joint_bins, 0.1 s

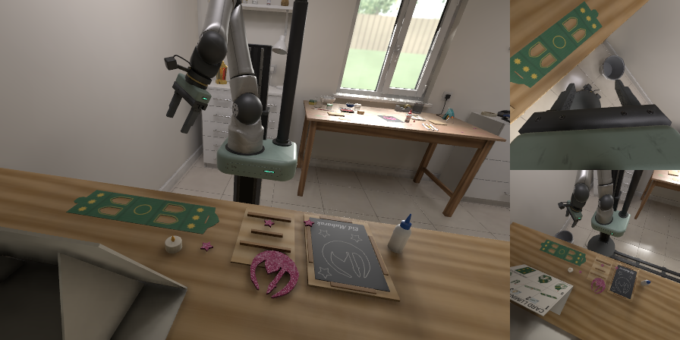R joints -40 -25 -43 140 -50 61 -120, 306 -160 209, 11 -44 -89, -58 -76 30, 75. Torso joints 452. Base. Camera 951 149 422, -88 -10 -46, -15 99 7

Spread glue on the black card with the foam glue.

123 132 136 133 122 123 136 174 128 128 128 128
